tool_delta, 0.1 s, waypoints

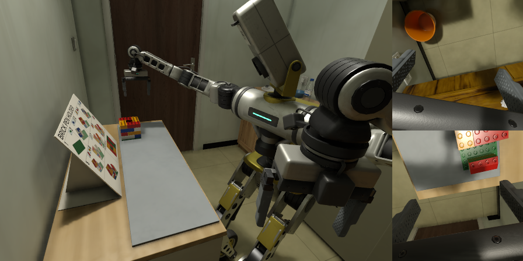R -294 324 1085, 0 100 0, -92 0 -39, 110. L 177 256 228, 0 100 0, 100 0 -10, 110. Base. Camera 1331, 3 43 90, 100 -6 0

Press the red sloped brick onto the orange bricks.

R501495494500500501500 L500500500500500500500 B500500500
